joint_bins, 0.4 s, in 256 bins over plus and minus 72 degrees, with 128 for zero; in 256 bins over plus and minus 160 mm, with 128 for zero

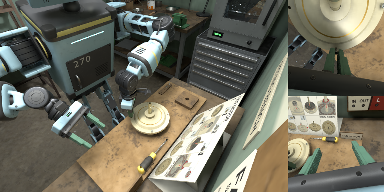R joints 125 73 -118 136 -141 43 64, 478 -244 230, 75 32 -58, 40 -92 1, 73. L joints 112 7 -110 95 -85 70 121, 412 -26 96, 0 0 -100, 57 -82 0, 8. Torso joints 485. Base. Camera 807 -335 694, -50 51 -69, 73 69 -2

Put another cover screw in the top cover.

128 128 128 128 128 128 128 169 127 128 127 127 127 127 128 0 128 128 128 128
